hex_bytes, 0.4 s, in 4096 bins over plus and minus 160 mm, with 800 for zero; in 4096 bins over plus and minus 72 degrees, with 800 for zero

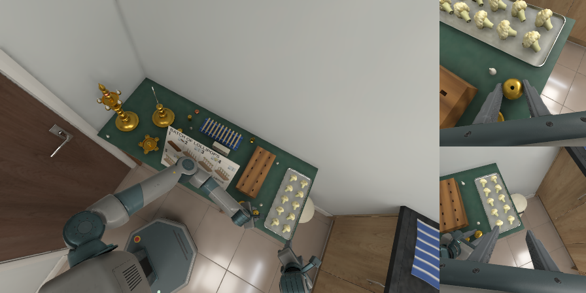R 382 887 -121, 42 87 26, 53 0 -85, 60. L 310 1204 29, 50 87 7, 14 0 -99, 45. Base. Camera 1227, 8 94 34, 100 -9 0

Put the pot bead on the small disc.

80080080080080080087D8218077B5800800800BAA800800800
